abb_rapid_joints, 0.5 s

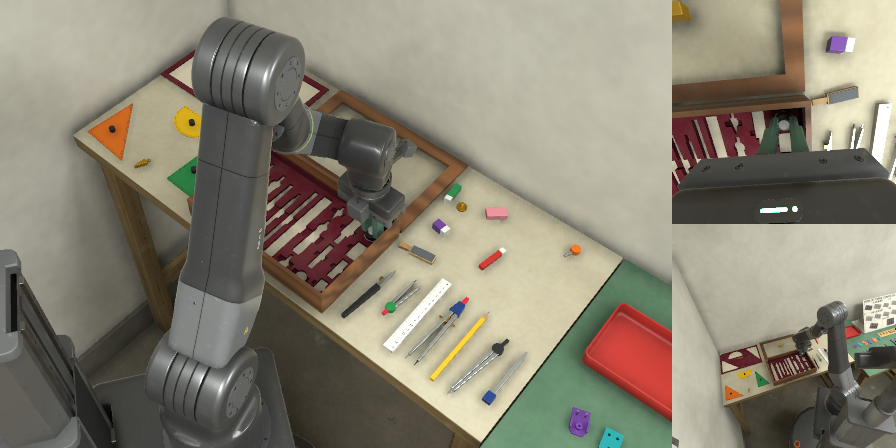R joints -50 34 104 -3 38 17, 389 282 37, 8 5 -100, 57 -82 0, 14. Torso joints 370. Base. Camera 109 -518 1148, 16 59 -79, 97 -25 0
MoveAbsJ [-50.1,33.6,103.7,-2.8,37.5,17.3], vmax, fine, tool0;
g_MoveTo 14.4;
Set_torso [370.1];
Set_base [0.0,0.0,0.0];

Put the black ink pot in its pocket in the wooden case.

MoveAbsJ [-49.3,36.5,99.2,-0.1,44.7,14.5], vmax, fine, tool0;
g_MoveTo 0.0;
Set_base [-0.2,0.1,0.0];
